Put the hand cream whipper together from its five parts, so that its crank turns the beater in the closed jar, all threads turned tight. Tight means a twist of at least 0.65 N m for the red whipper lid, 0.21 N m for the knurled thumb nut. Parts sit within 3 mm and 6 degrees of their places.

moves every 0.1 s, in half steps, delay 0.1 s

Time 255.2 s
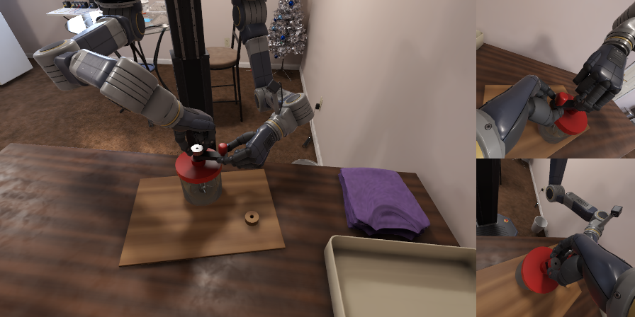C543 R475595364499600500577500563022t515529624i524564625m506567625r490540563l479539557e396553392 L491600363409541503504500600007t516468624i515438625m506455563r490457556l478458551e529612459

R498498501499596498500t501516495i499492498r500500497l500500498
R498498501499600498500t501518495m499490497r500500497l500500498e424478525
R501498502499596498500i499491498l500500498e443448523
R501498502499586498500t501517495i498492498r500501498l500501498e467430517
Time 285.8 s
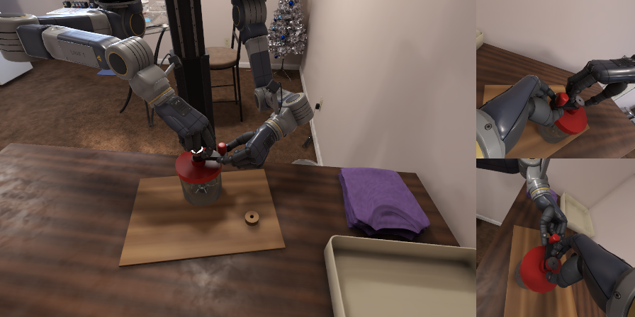C543 R475594364500600500594500467037t515521625i524572625m506573625r490541566l478539559e377543398 L491600363409541503504500600007t515469624i515439625m506455563r490457556l478458551e529612459

R500500503500416500500
R503498503500432500500
R501500504498454501500
R500500503498480501500
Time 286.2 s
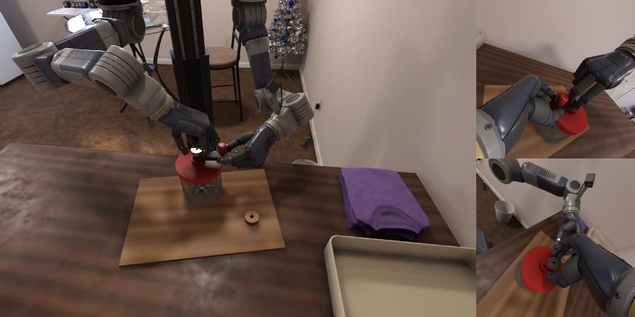C543 R475595364500600500595500530037t515521625i524572625m506573625r490540566l478539559e388557394 L491600363409541503504500600007t515469624i515439625m506455563r490457556l478458551e529613459

R500498503500496500500
hold
hold
Rt500506499i500493500m500492500
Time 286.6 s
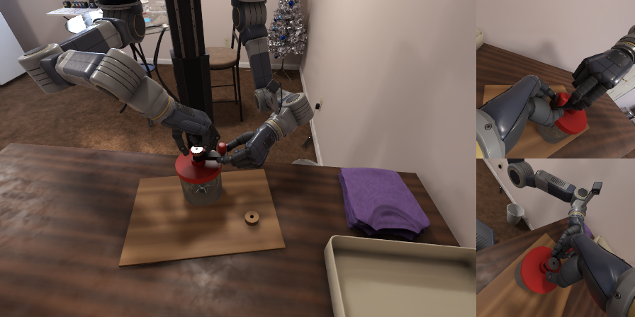C543 R475595364500600500594500534037t515521625i524572625m506573625r490540566l478539559e389557393 L491600363409541503504500600007t515469624i515439625m506455563r490457556l478458551e529613459

Ri500490500m500489500
Rt500506500i500491501m500490500
Ri500499500m500498500
Rt502514496i499495498m500495497r500501499l500500499
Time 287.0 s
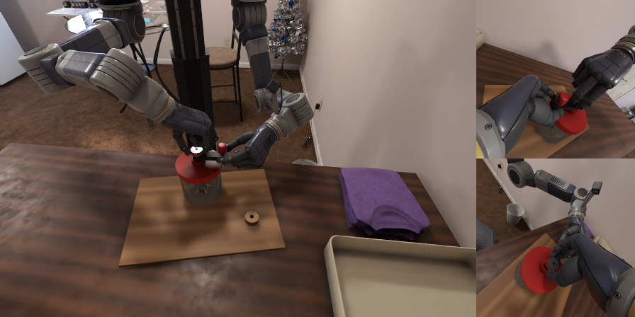C543 R475595364500600500594500534025t514525625i524565626m506565626r490540566l478539559e389557393 L491600363409541503504500600007t515469624i515439625m506455563r490457556l478458551e529613459

Rt504530489i498488495m500487494r500500497l501500497
R498500501t505539482i497481493m499481491
Rt504534485m499482492r500500497l501501497
Rt503527490i497483495m499485494r500500497l501501498
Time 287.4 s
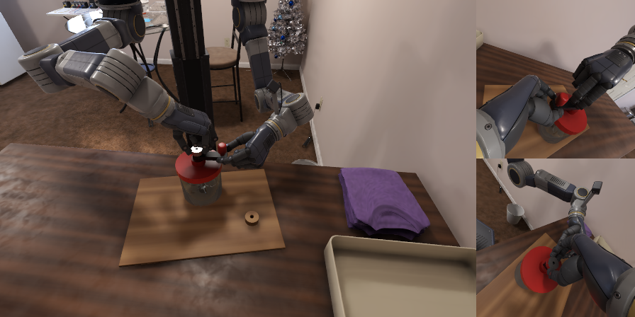C543 R475595364500600500594500534022t515529624i524566625m506565625r490540564l479539557e389557393 L491600363409541503504500600007t515469624i515439625m506455563r490457556l478458551e529613459

Rr500500497l500500498
Rt502525491i497484495m501487495r500500497l500500498
Rt502524491i498485495m501488495l500500498
Rt502522492i498486495r500501497l500501498
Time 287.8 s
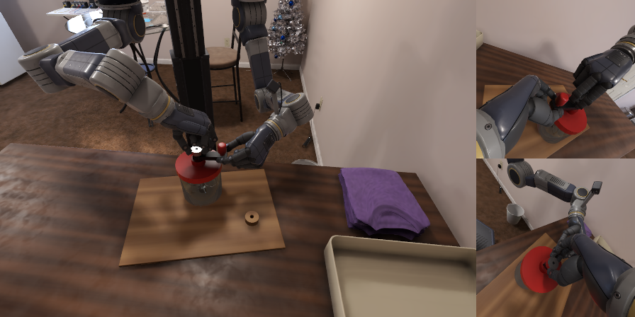C543 R475595364500600500594500534022t515529624i524566625m505564625r490540560l479540554e389557393 L491600363409541503504500600007t515469624i515439625m506455563r490457556l478458551e529613459

Rt501521493i498487496m500489495l500501498
R500498503498512501500r500501498
R500498503498532501500t501521494i498488497m500490496r500501499l500501499
R497498503500556500500r500501499l500501499
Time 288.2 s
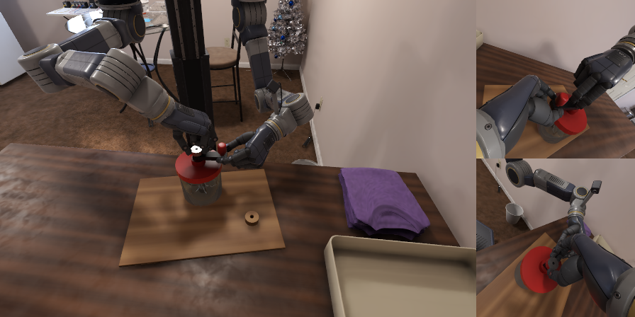C543 R475595364500600500596500527022t514528624i524565625m506564625r490541557l478541552e386557394 L491600363409541503504500600007t515469624i515439625m506455563r490457556l478458551e529613459

R497498503500576500500t503524492i498487496m499488495r500501499e448474519
R498500501500586500500t504528490i498485495m499485494r500501499
R500500503499584498500r499501499
R500498503499580498500t505528490
